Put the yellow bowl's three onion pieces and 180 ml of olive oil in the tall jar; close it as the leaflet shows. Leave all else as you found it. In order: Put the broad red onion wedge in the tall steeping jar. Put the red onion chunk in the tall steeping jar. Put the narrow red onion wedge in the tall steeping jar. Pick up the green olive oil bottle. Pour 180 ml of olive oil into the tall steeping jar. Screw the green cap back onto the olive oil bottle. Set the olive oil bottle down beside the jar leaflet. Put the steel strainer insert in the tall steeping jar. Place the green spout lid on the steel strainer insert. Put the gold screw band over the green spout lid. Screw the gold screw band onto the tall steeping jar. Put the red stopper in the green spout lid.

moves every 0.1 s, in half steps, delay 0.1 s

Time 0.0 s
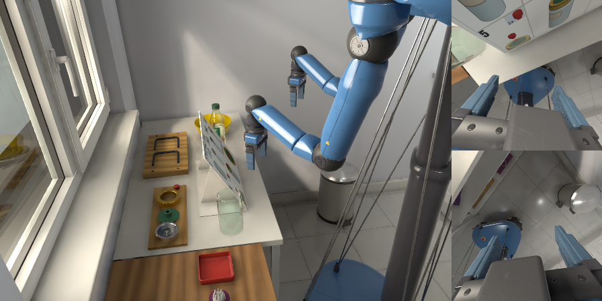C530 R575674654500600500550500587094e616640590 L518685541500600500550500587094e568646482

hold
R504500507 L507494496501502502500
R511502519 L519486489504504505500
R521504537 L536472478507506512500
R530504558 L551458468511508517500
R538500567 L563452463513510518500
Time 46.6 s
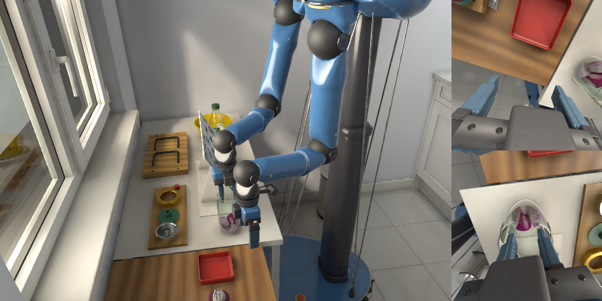C530 R489698502500600500402500482037e531641570 L505700458500600500475500597094e569653504

R500466500 L476488518498514501500
R495452504498502501500 L459482529500522503500
R489446512494504502500 L447476539500530503500
R472448529488508505500 L436472546500536506500
R455454546481512508540 L433470548500538506500
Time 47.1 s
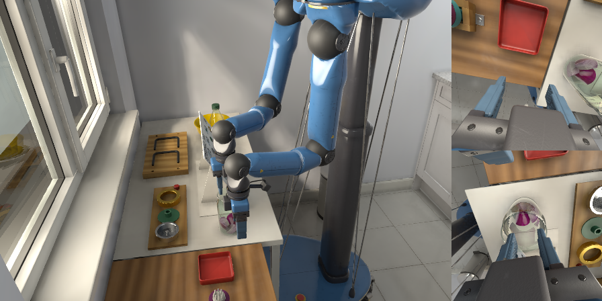C530 R488688503499600498401499484037e531641571 L496697464499600500492500600064e566653501

R444452558476516509540 L433470551501538504500
R438448563474518509540 L433470551501536504500
R436446564472518510540 L433470548501536504500
R439446567472518510540 L433472548500538506500
R445450572475518511534 L439472549498538504500
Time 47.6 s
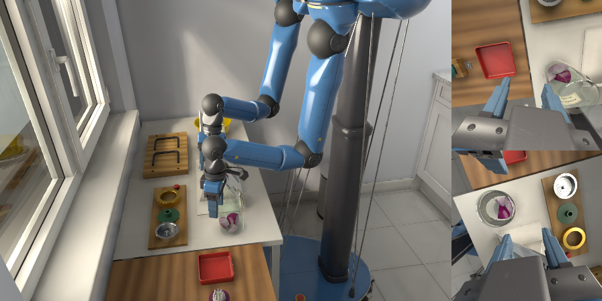C530 R473674518488596476401488500060e532647585 L477688478495600501528501596056e554653498

R452456580476518512500 L443474550500538503500
R461462587479516510500 L447474552501538504500
R470468595482516510500 L450476552501538504500
R479474599485516510500 L453478553500536503500
R485480601488516507500 L456478553498536504500
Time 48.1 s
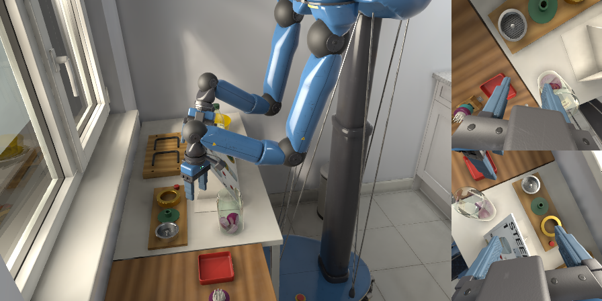C530 R461662542474587458404481520094e537651599 L462681493492600503561503579056e541650499

R492486603491516508500 L458480553498538504500
R496490605492514506500 L461482553500538503500
R502494605494512505500 L465482555498538501500
R506498604497512505500 L470484554498538501500
R511500606497514505500 L474486556498536501500
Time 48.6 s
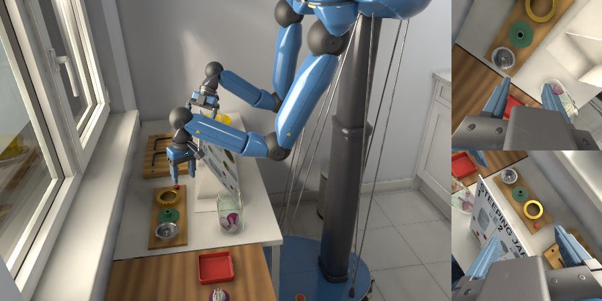C530 R459658571462581455409477535094e549653608 L450676508491599504585506552056e530646503

R513502606498512504500 L477486556498536501500
R515506605498512504500 L478486555500538503500
R516510604497512503500 L479488556498538501500
R518514602497512503500 L482488559498538501500
R519518604494510502500 L484488558498538501500
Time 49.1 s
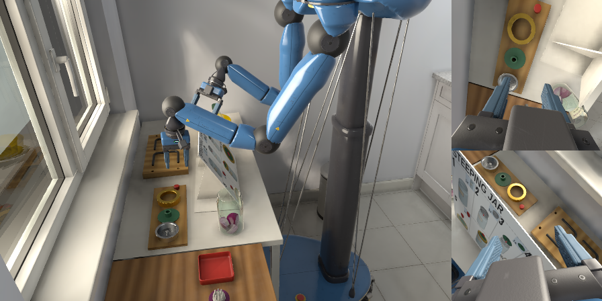C530 R463659601453577457415474547094e558653608 L444672524492599506598507518056e522642508

R521522603493510504500 L486486558498538501500
R521528600491512502500 L486484561498536501500
R524534594488512502500 L486482561497536500500
R527542592484510503500 L489480561497538500500
R528554583481510503500 L490480563498538501500
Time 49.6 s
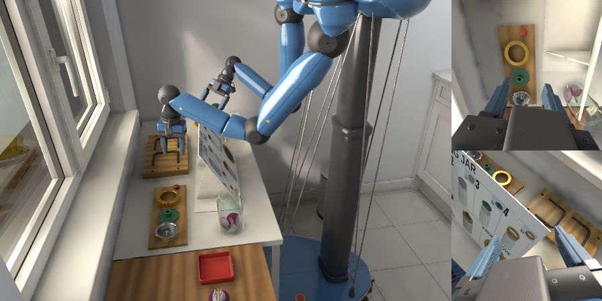C530 R470665628446571456422476558094e559653606 L440669541494600507598507481056e516637516

R532564572477508501500 L490478563497538500500
R536574559473506502500 L491476565499538498500
R535580549470506502500 L493474566499538498500
R535580541472506500500 L494472568497536500500
R531570537474506501500 L496470566497536500500
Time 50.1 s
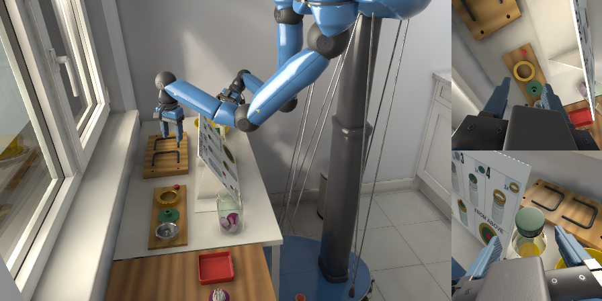C530 R479684647440557444427489567094e555653611 L438662559497600506584506447056e509629525

R523554528482504500500 L497468568499538498500
R515534518489502499500 L497466568497538497500
R509516508 L500466568497538497500
R503504500499500498500 L500466568499536498500
L500464568497536500500
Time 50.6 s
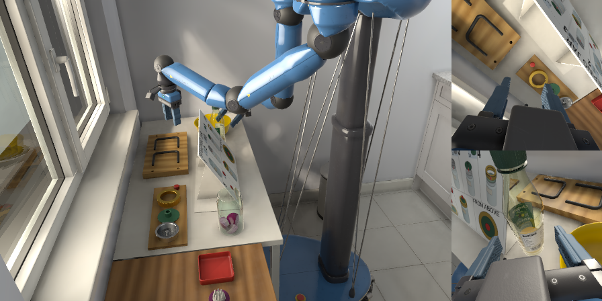C530 R485697654438547437429500571094e552653618 L437654578501600504559502420056e503617537

L498464569497538500500
L500466568499536498500
L499468561497532497500
L499476545499524498500
L499484530500516500500
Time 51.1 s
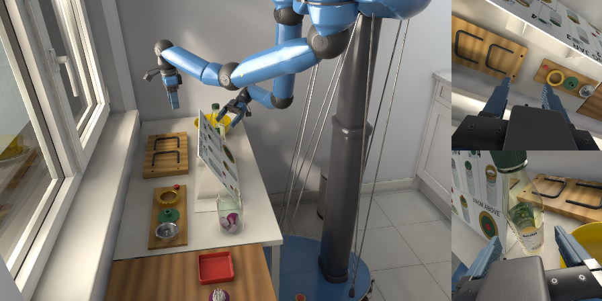C530 R485697654438547437429500571094e552653618 L437644597503600500529499404056e498599550

L500492513500508500500
hold
hold
hold
R497502500500496500500
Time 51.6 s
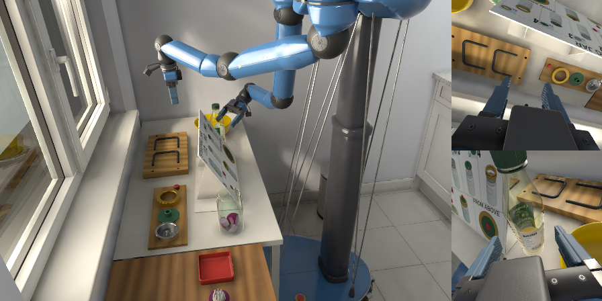C530 R485697653438547437429500570094e552653618 L437642601504600500521499402056e498594553

R494504500500492500500
R487504497500484500500
R484508493500480500500
R476516481500482500500
R471524469500486500500
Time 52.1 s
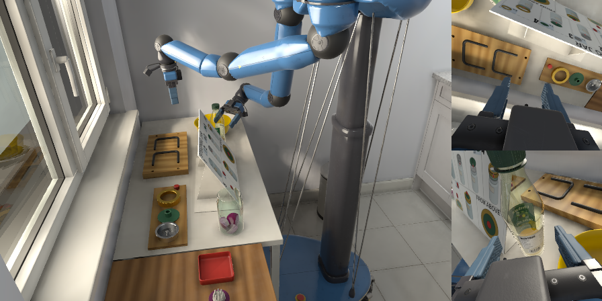C530 R483698653445547431422500562094e549652623 L437642601503600500521499402056e498594553

R471526462
R474524459
R480520467
R486514478
R494506490
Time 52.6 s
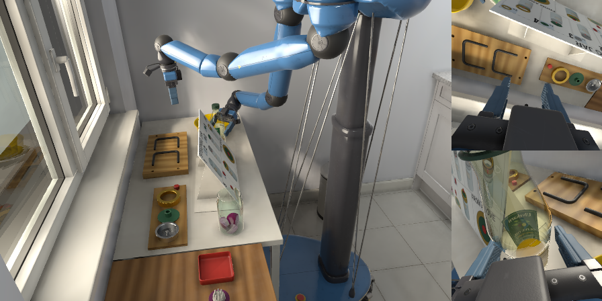C530 R475705643450547428418500557094e546652623 L437642601504600500521499402056e498594553

R497500497
hold
R500500500500500500494
hold
hold
hold
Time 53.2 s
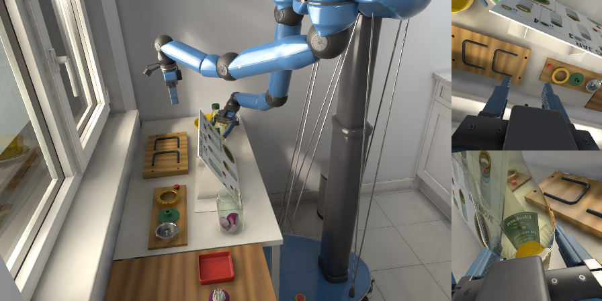C530 R474706642450547428418500557094e546652622 L437642601504600500521499402056e498594553

R501498502500500500494
R501498502500500500494
R500500500500500500494
R500500500500500500494
R500498500500500500494
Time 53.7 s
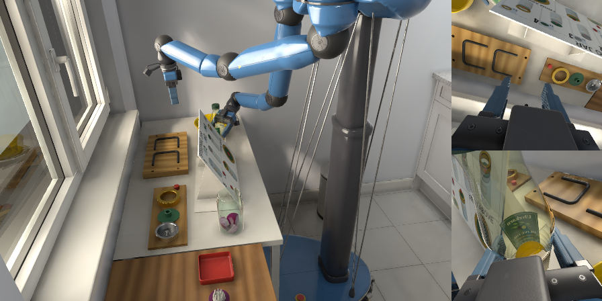C530 R474706642450547428418500557079e546652622 L437642601504600500521499402056e498594553

R500498500500500500494
hold
R502498499500500500494
R502498499500500500494
hold
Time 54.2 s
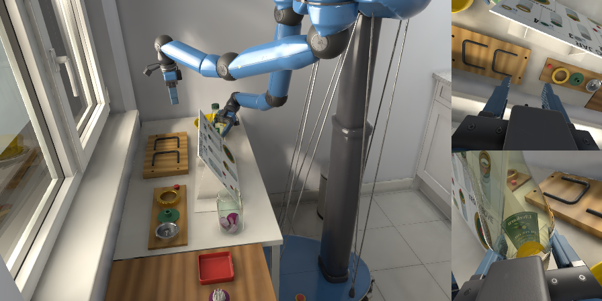C530 R474706642450547428418500557072e547652622 L437642601504600500521499402056e498594553

R500498500500500500504
hold
hold
hold
hold
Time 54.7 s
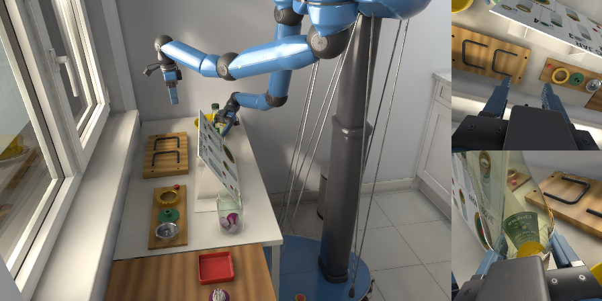C530 R474706642450547428418501557071e546652622 L437642601504600500521499402056e498594553

hold
hold
hold
R500482500 L504496507501502502500
R498466501 L510494518501504502500
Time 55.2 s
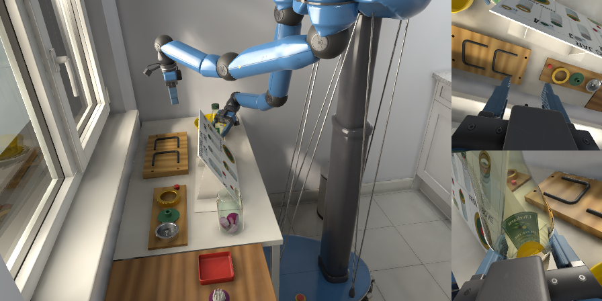C530 R474706642450547428418501557071e546652622 L437642601504600500521499402056e498594553

R488456502501496502500 L516496528500506503500
R473450502501490504500 L518500534500506503500
R446452504504482507500 L516502531501506502500
R423460502506476508500 L511504522
R413468484504474507500 L503504510500502500500
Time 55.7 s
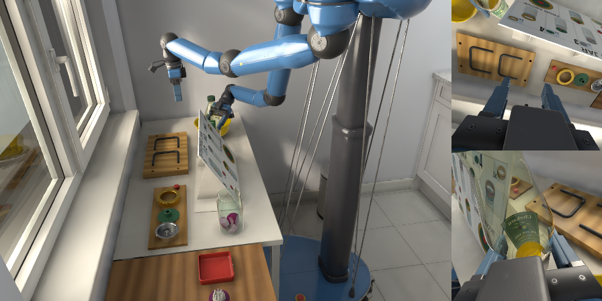C530 R467694643454547425414497551071e543651625 L441642608501600500516500401056e500593557

R414474463502476506500
R424480441501478504500
R440484425498478501500
R460488411497474497500
R477492404499472493500
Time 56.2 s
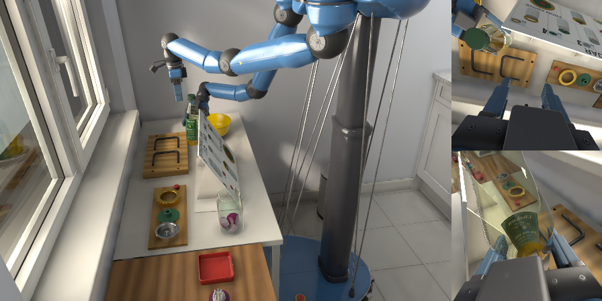C530 R445688631471547416405493529071e525645632 L441642610502600500515500401056e500592557

R490498407499474490500
R498500413498476491500
R501500436499480493500
R501498460500488497500
R502498480499494498500
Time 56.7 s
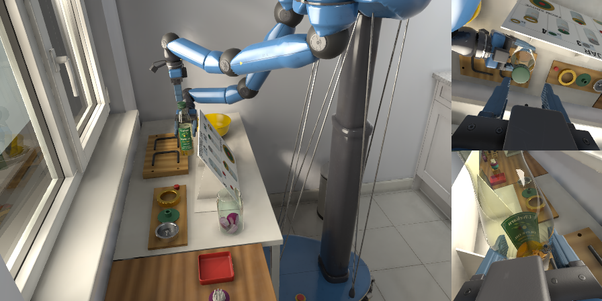C530 R441688607496547412400501505071e515642627 L441642610502600500515500401056e500592557

hold
L503498500
hold
L502502499
L502512499
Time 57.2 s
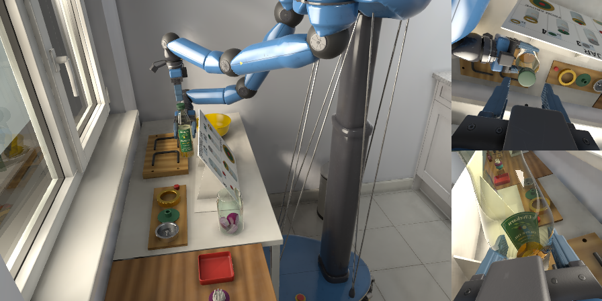C530 R441688605499547412400501502071e514641626 L441642610502600500515500401056e500592557

L502522499
L502534499
L503540500
L503536500
L502528499
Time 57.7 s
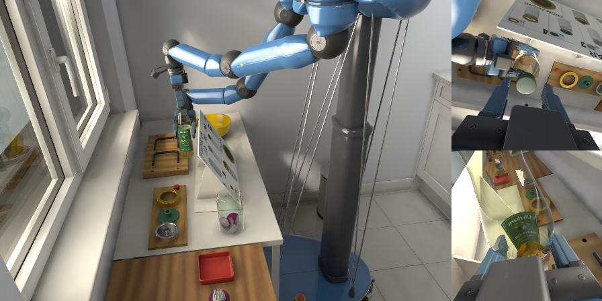C530 R441688605499547412400501502071e514641626 L441650609502600500515500401056e501594557

L502514499
hold
hold
L500500500498500501460
L500500500498500501460
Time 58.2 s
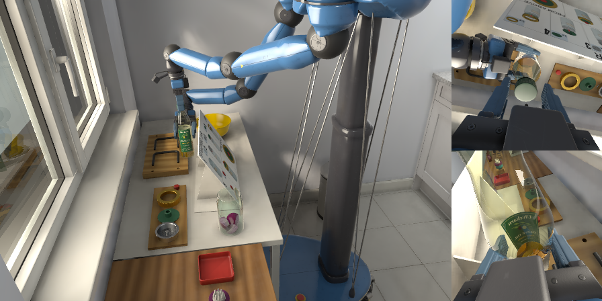C530 R441688605499547412400501502071e514641626 L441654609502600500515500401056e501595557

L503498500500500500460
hold
hold
hold
hold
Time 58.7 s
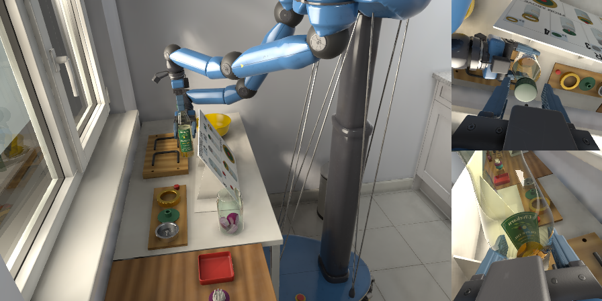C530 R441688605499547412400501502071e514641626 L442654609501600500515499401056e501595557

L500498500500500500460
L500500500500500500490
L500500500500500500490
L500498500500500500490
hold
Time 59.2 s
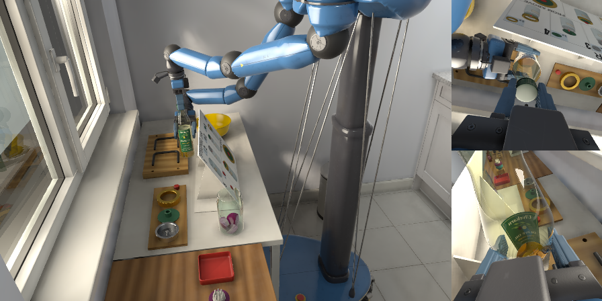C530 R441688605499547411400502502071e514641626 L441654609502600500515499401035e501594557

R502498499501500502500
hold
hold
hold
hold
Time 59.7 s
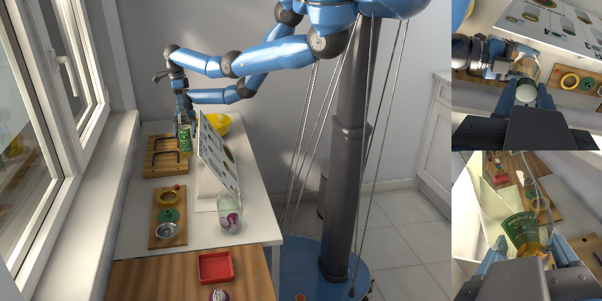C530 R441688605499547412400502503072e514641626 L441654609502600499515499401035e501594557

L500500500500456500500
L500498500500412500500
L500498500498398501500
L500498500498396501500
R501498502 L502498499498398501500
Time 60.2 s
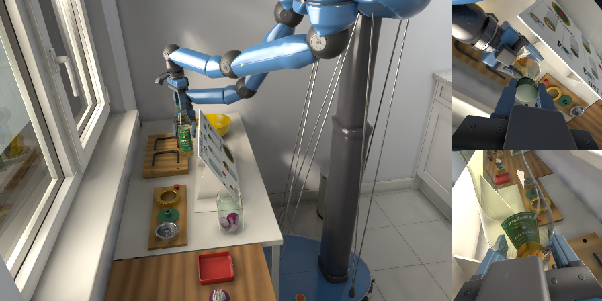C530 R441688604499547412400501502072e514641626 L441654609502600500563498422035e501593557

L502498499498398501500
L500498497497398500500
L499498498497398500500
L500498497496398501500
L502498499496398501500
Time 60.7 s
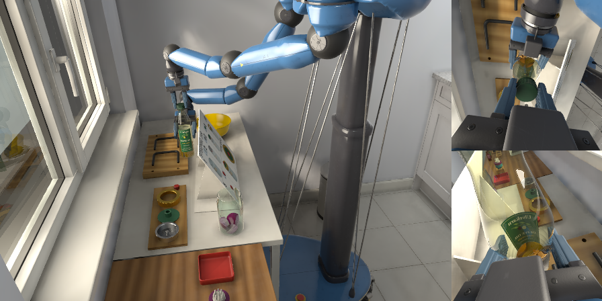C530 R442688605498547412400501502071e514641626 L441653610502600501600498509035e501594557

L502498499496398501500
L502498499496398501500
L503498497496398501500
L502498496497400500500
L502498496497400500500
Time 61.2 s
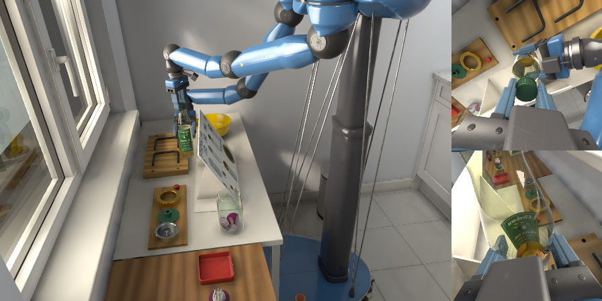C530 R442688605498547412400500502071e514642626 L441653610502600501548499588035e501594557

L502498499496398501500
L502498499494398500500
L503498497496398498500
L503498497497398500500
L503498497497398500500
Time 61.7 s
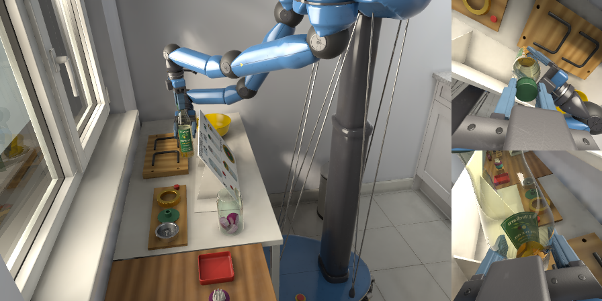C530 R442688605498547412400501502071e514641626 L441653610501600500454500589035e501594557

L503498497497398500500
L503498497497398500500
L504498499499398498500
L503498500499398498500
L503498500497398497500
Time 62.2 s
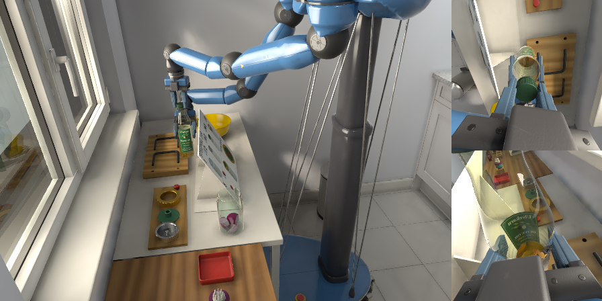C530 R442688605499547412400501502071e514641626 L441653609501600500401501511035e501595557

L502496499499406498500
L502486499500442500500
L502476499500480500500
L502462499
L500454500
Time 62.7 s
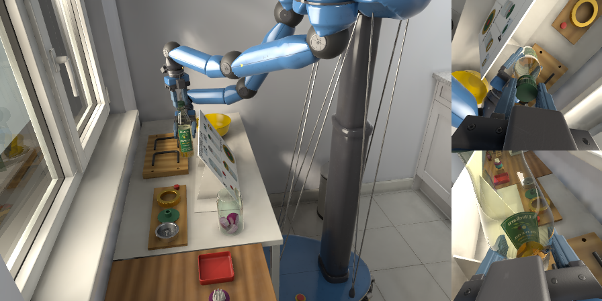C530 R441688605498547412400501503071e514641626 L441650609502600500414501448035e501594557

L500460500
L500472500
L502484499
L502494499
hold
